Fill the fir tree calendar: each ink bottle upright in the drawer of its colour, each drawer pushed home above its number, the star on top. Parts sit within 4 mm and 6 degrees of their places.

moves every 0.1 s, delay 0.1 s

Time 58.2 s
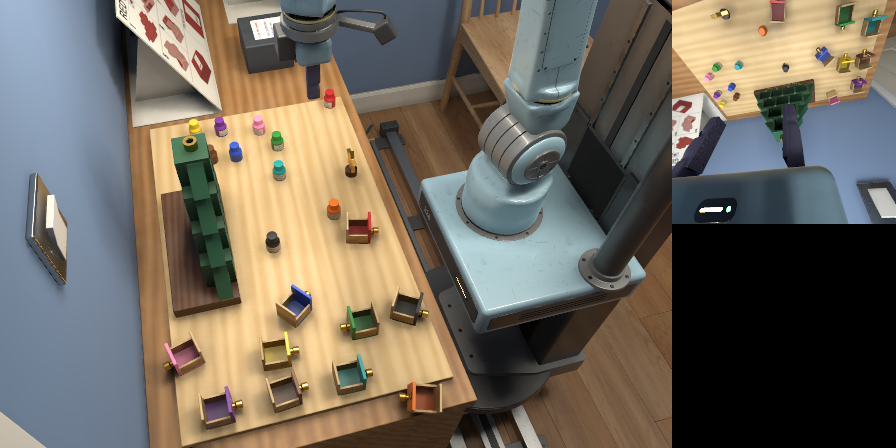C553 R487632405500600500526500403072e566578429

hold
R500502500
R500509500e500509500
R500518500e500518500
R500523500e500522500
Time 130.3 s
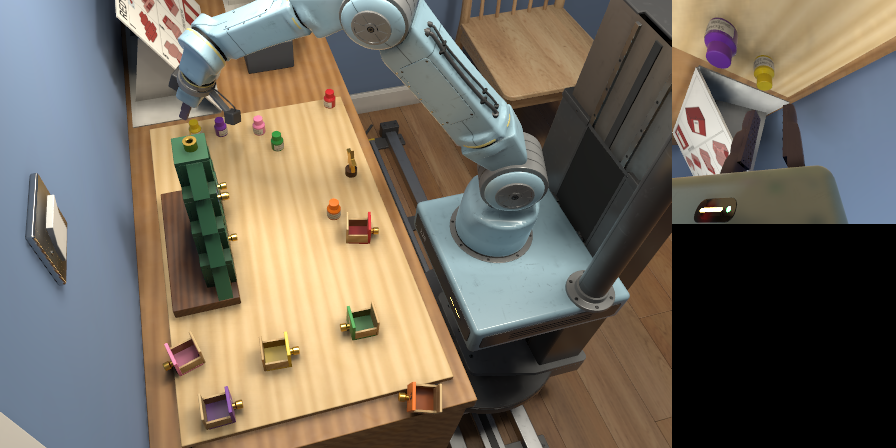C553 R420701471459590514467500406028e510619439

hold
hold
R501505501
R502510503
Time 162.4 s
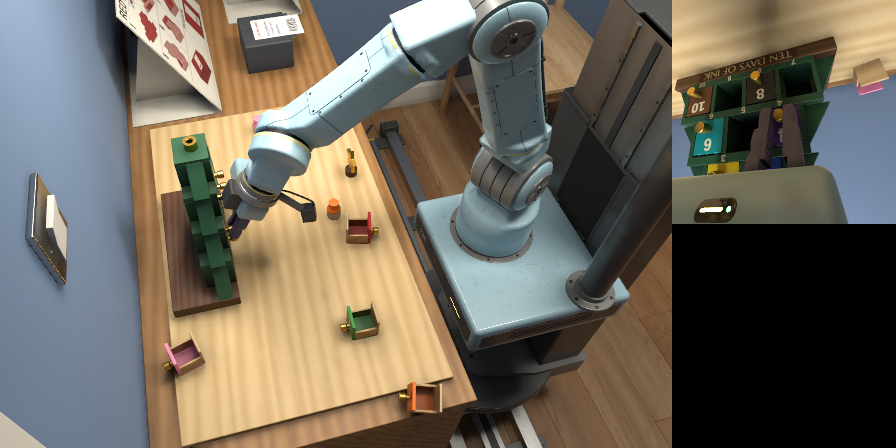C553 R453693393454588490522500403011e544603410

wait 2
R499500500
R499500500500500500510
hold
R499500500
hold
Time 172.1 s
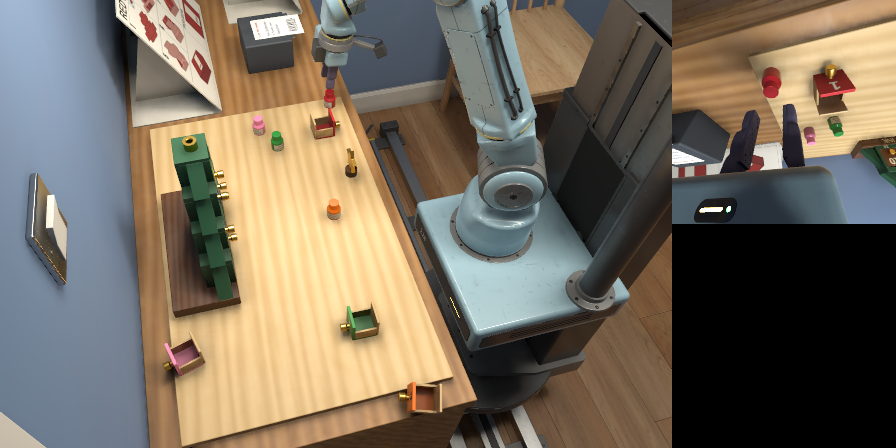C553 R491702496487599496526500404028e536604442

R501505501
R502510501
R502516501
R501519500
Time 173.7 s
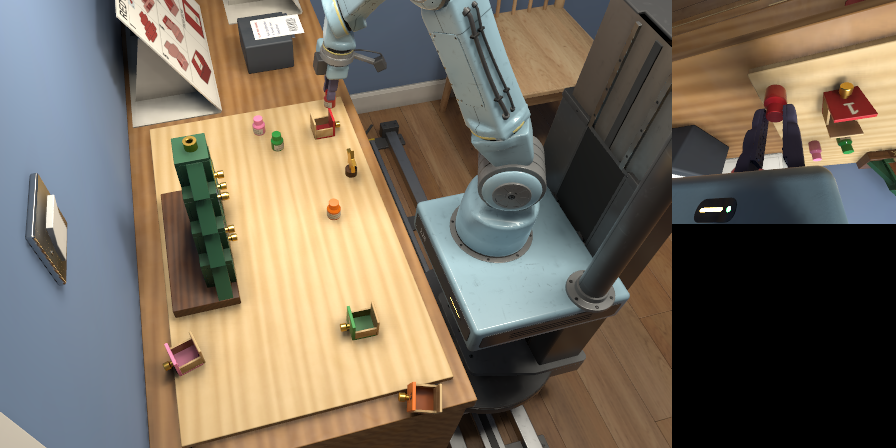C553 R492711498486599496526500403018e530607445

R500500500500500500496
R500496500
R500487500
R500478499
R500471499
R499472491
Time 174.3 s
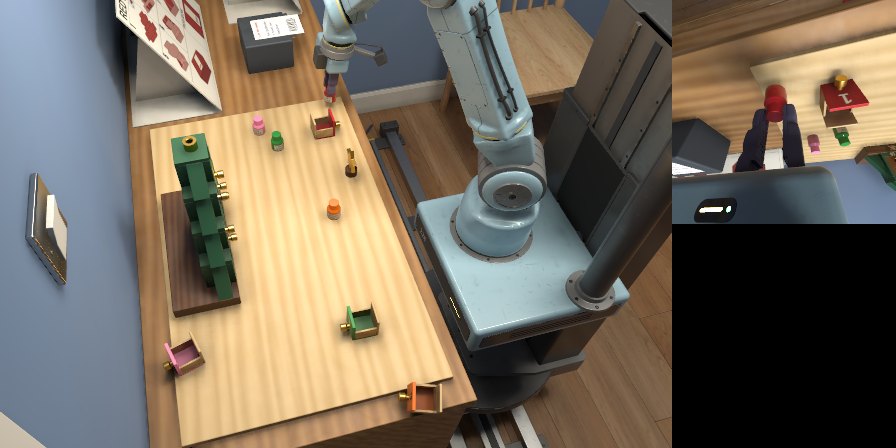C553 R492704497486599496526500403018e536604443

R496481476
R494488463
R493493457
R494498463
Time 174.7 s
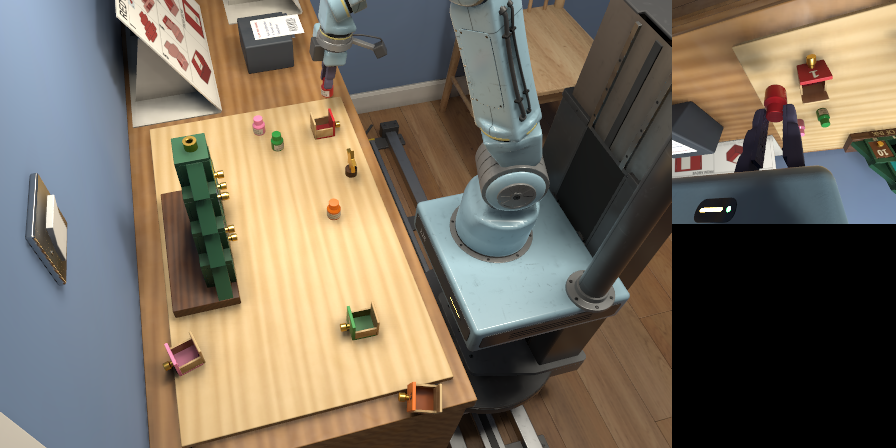C553 R490696486486599497526500403018e545600436

R496502475
R498503487
R500502496500500499500
hold
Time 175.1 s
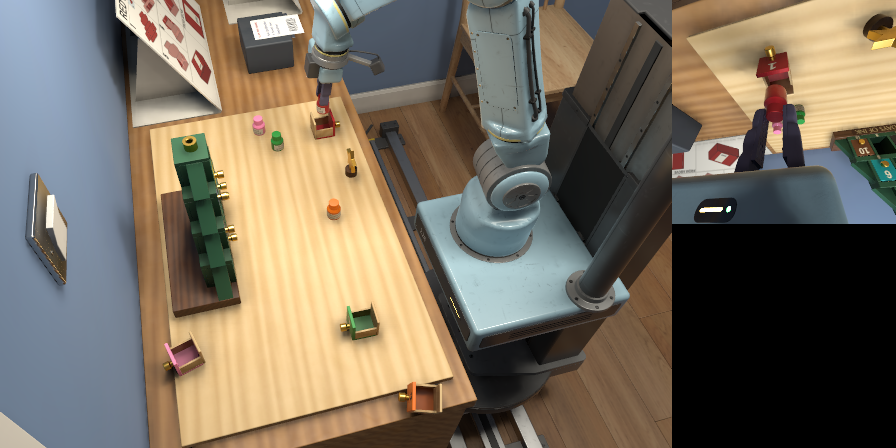C553 R488696476486599496526500403018e547599434

R500500500
hold
R499505500500499500500
R498512501
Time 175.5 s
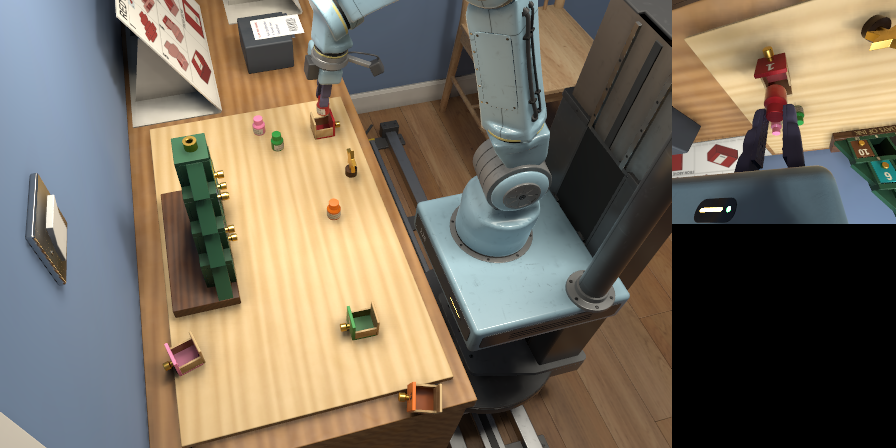C553 R488697476487599497527500404018e546600434

R498520501
R499526501
R500525501
R500516500
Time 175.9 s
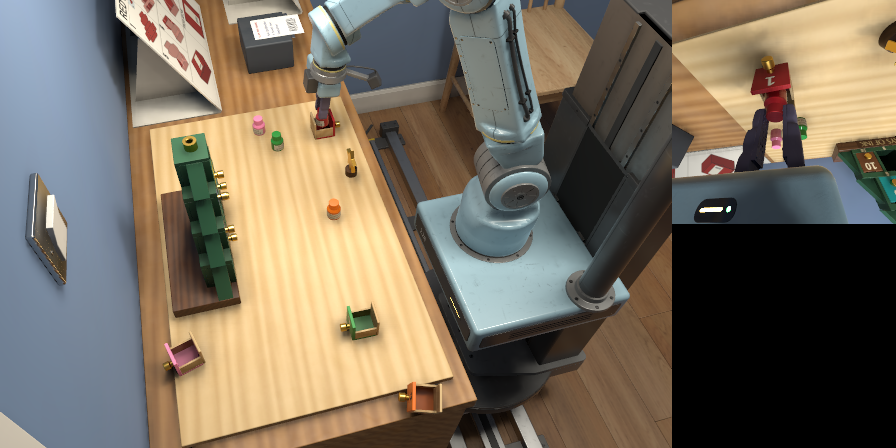C553 R488707477487599496527500404018e539602435

R501508499
hold
R500501500500499500510
R500500501500499500508
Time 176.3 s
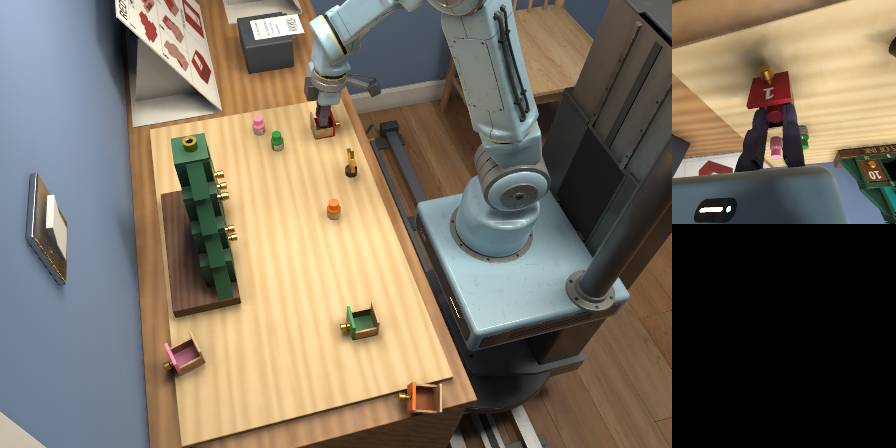C553 R488710476487599496527500404019e537603436

hold
hold
R500499499
R500497498
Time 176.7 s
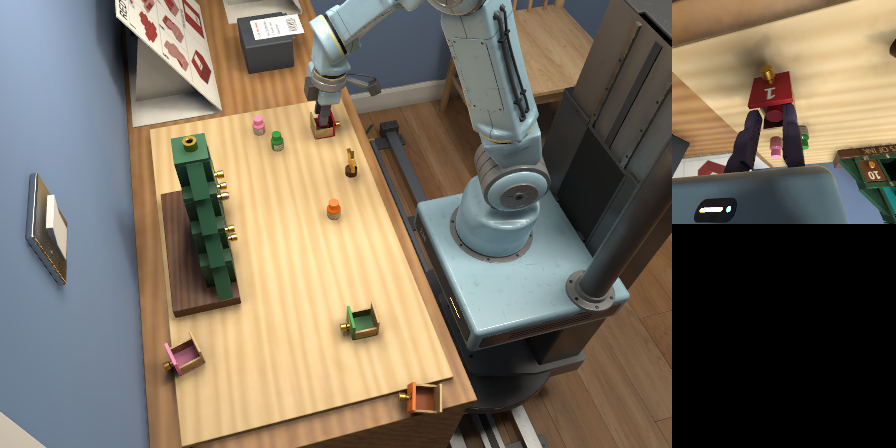C553 R488709477487599496528500404026e537603436

R501494498500501501500
R501490499499501503500
R505489500498501507500
R511493502496502512500
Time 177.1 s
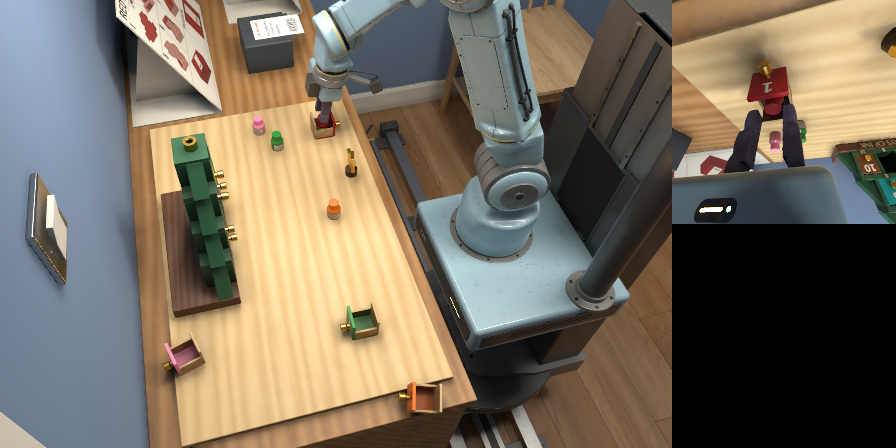C553 R490705476479598495526500403026e543601436

R517498504495503516500
R518503505496503517500
R516506504497503515500
R511506503498502511500
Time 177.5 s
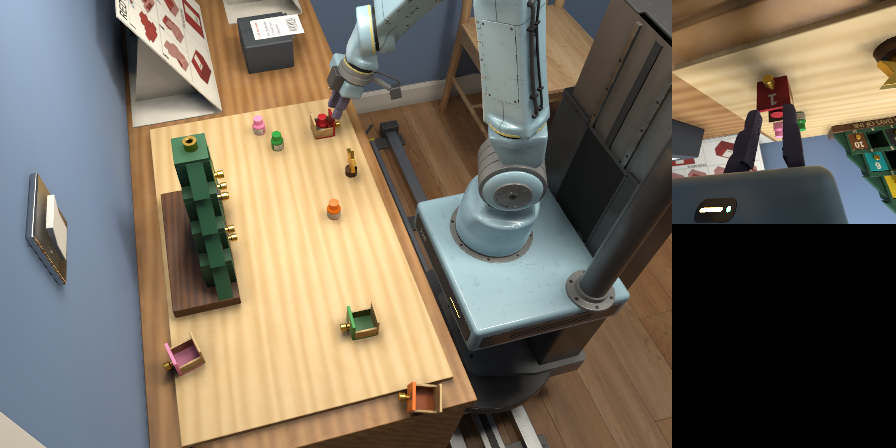C553 R496707478459591491522500402026e552599441

R506503501499501507500
R502501500
hold
hold
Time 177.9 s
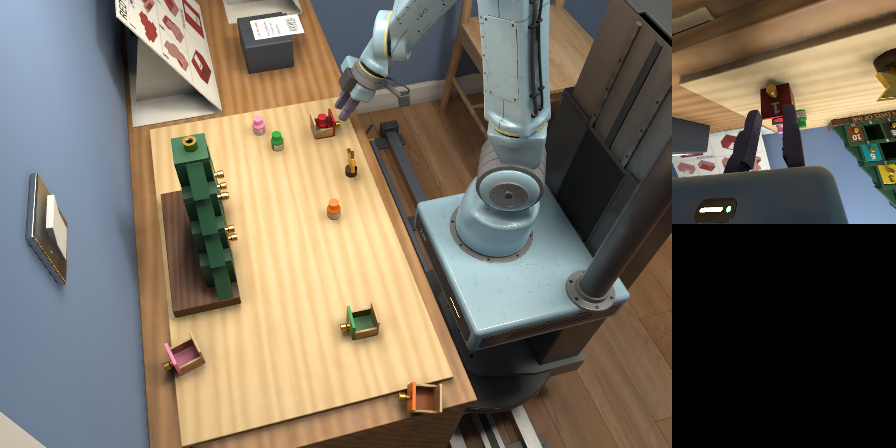C553 R498707478454588490521501402026e553599442

R499504500
R497509500
R497515499
R498518499
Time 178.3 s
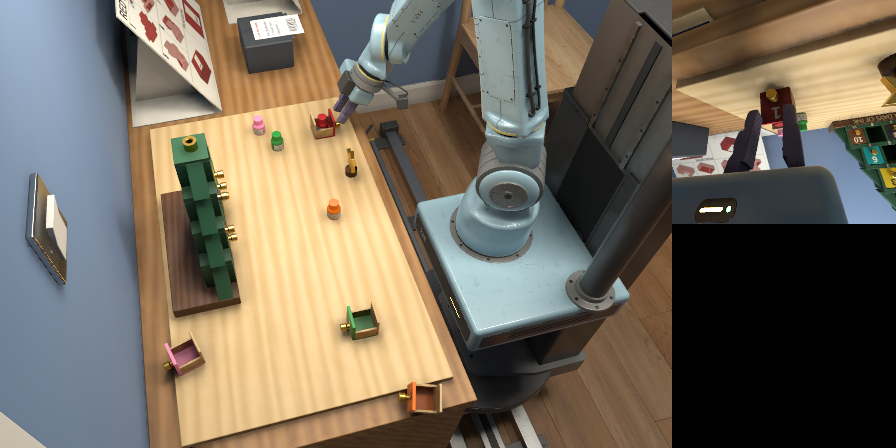C553 R497711478454588490521500402026e549600444

R499515500
R499509501500500500490
R500505503
R499502505
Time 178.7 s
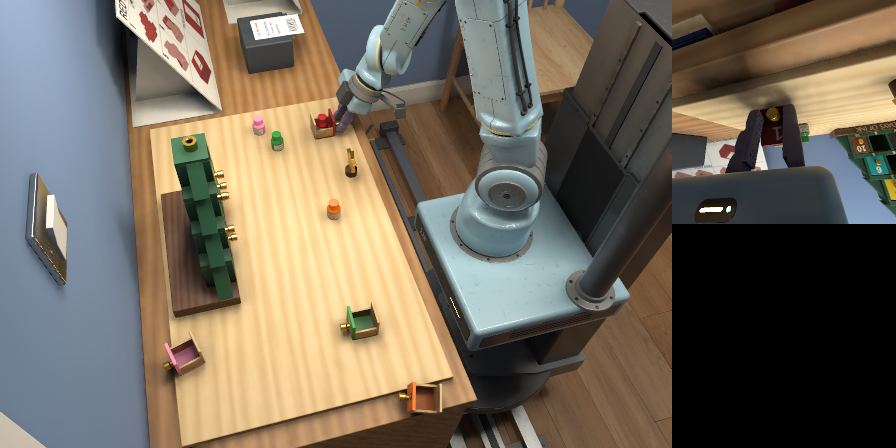C553 R497716479454588490521500402016e544602446

hold
hold
hold
R500500500500500500484
hold
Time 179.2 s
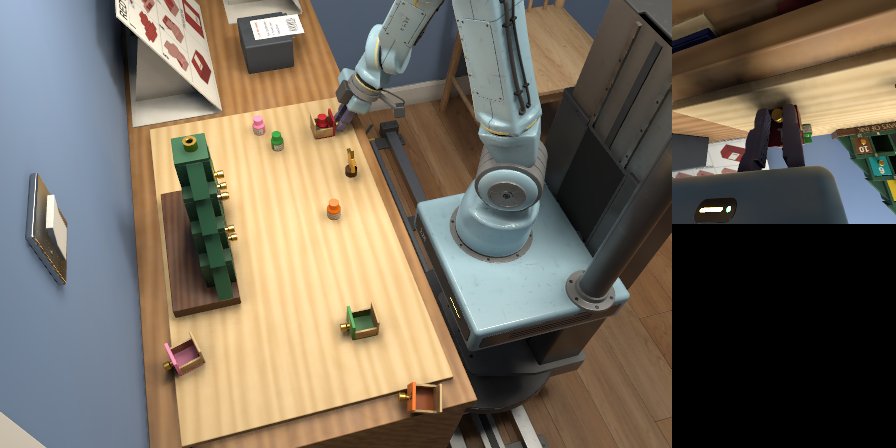C553 R497716479454588490521500402016e543602447

hold
hold
hold
hold
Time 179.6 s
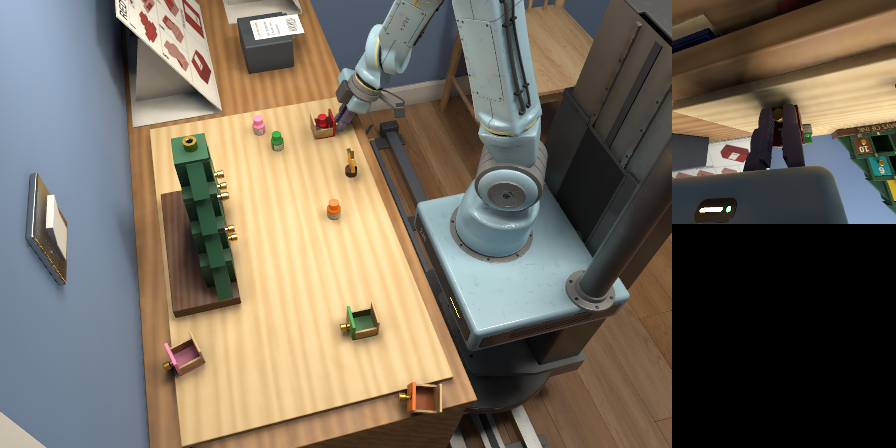C553 R497716479454588490521500402011e543602447

R499496500
R499488499
R495478492
R487470481
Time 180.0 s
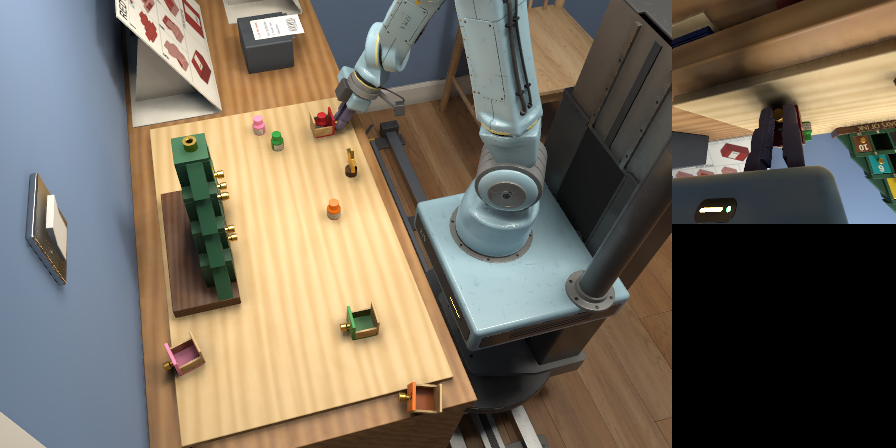C553 R496712479454588490521500402011e548600444

R480467472
R476468467
R474471463
R474473462
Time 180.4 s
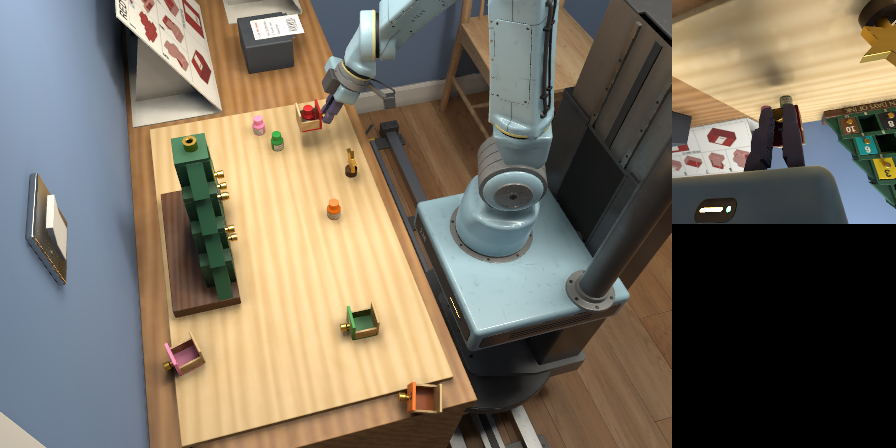C553 R487699466454588491521501402011e560597437

R476474461
R478474458
R481474457
R484474457500500499500
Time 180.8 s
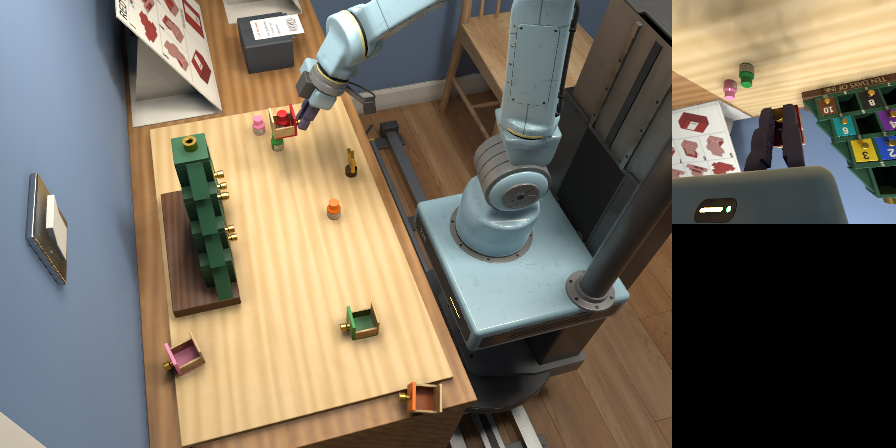C553 R476687448453588490522501402011e566596434

R488474456
R490475454
R491475454
R491475454
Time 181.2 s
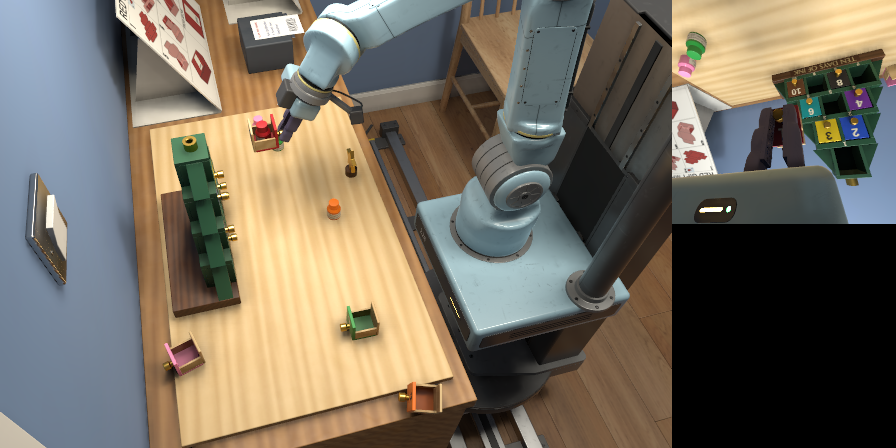C553 R471676428454588490522501402011e569596432

R488477457
R484481461
R482488472
R485494485
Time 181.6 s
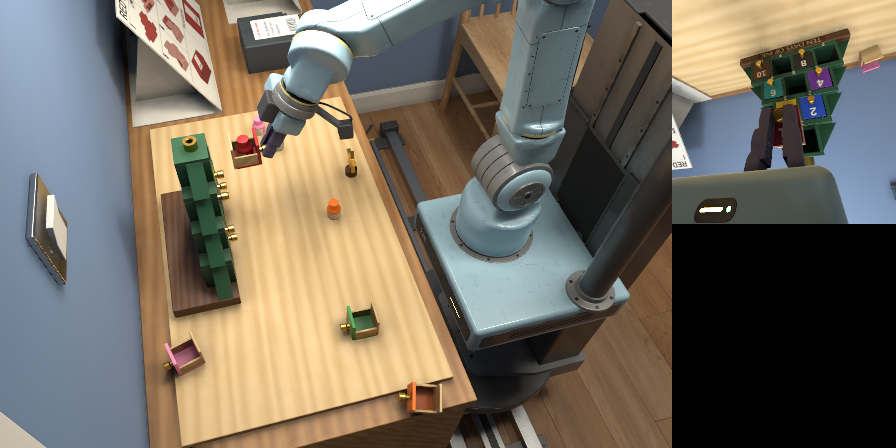C553 R464666409454588490522500402011e565596429

R490498494
hold
hold
R500500501
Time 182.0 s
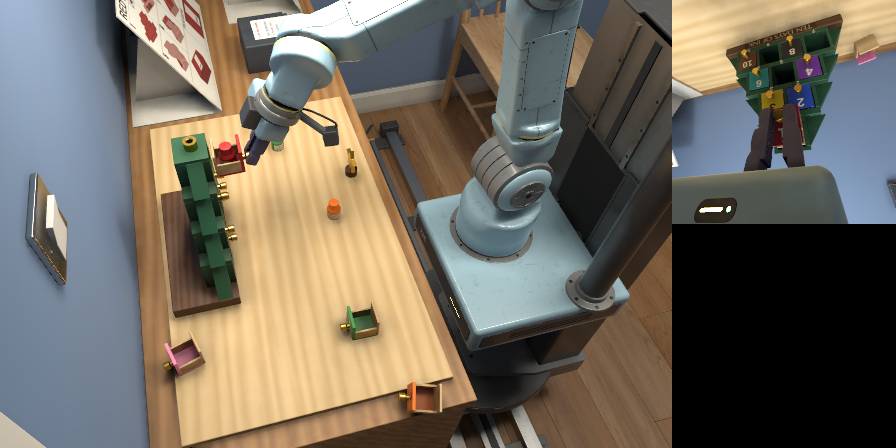C553 R462666408454588490522500402011e562596428

hold
hold
R499499500
R497499499500499500500
R496500498
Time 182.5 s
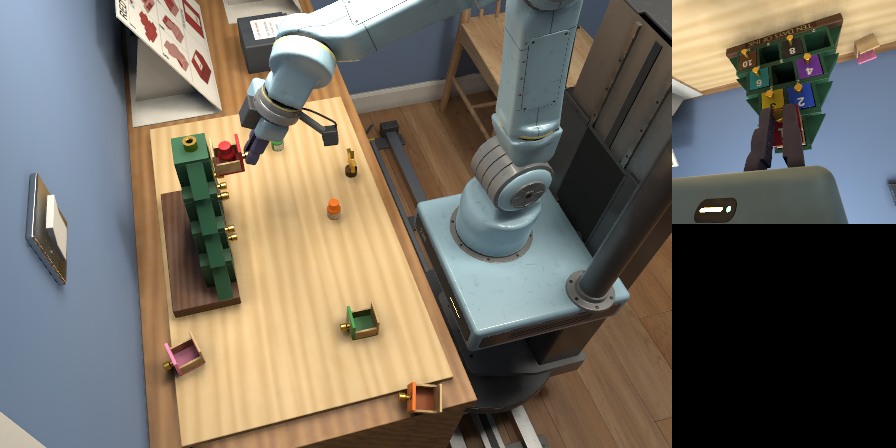C553 R461666408454588489522500403011e562597428

R495500498
R494499499
R500500500
hold
